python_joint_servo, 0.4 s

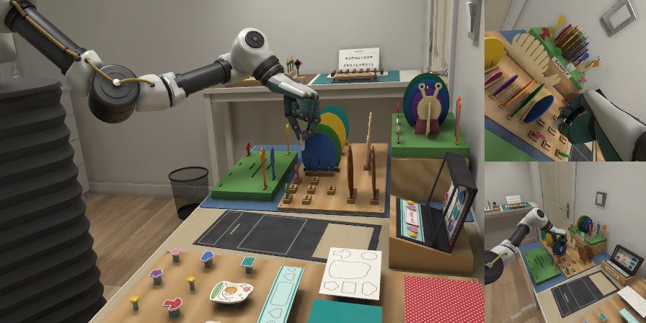R joints 22 35 73 -5 -81 47, 460 -601 116, -15 -15 -98, 49 -87 5, 0, tips 15 40 124, 24 52 125, 4 51 125, -10 40 58, -21 40 53. Torso joints 456. Base. Camera -284 -1228 383, 63 71 -31, 73 -68 -9
arm.servo_j([0.391, 0.610, 1.283, -0.096, -1.406, 0.829])
arm.gripper.move(0.000)
arm.move_thumb(0.015, 0.040, 0.124)
arm.move_index(0.024, 0.052, 0.125)
arm.move_middle(0.004, 0.051, 0.125)
arm.move_ring(-0.010, 0.040, 0.058)
arm.move_little(-0.021, 0.040, 0.053)
torso.move(0.456)
base.move(0.000, 0.000, 0.000)

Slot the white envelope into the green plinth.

arm.servo_j([0.190, 0.538, 1.723, -0.185, -1.695, 0.879])
arm.move_thumb(0.018, 0.060, 0.116)
arm.move_index(0.021, 0.043, 0.121)
arm.move_middle(0.005, 0.041, 0.120)
arm.move_ring(-0.011, 0.042, 0.057)
arm.move_little(-0.021, 0.041, 0.052)
